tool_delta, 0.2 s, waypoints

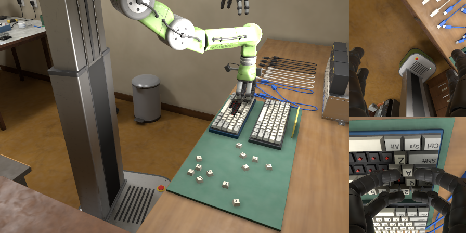R 290 540 1021, 7 100 -5, 43 1 90, 16, tips 18 -16 131, 18 16 130, -18 14 130, -18 -13 130. L 276 263 1387, 0 100 0, 39 0 -92, 126, tips 18 74 147, 18 -74 147, -18 -74 147, -18 74 147. Base. Camera 1378, 0 52 85, 100 0 0

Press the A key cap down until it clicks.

R499500497500501500489t500507500i500495500m500496501r500504501 L499501500500500501500 B501500500
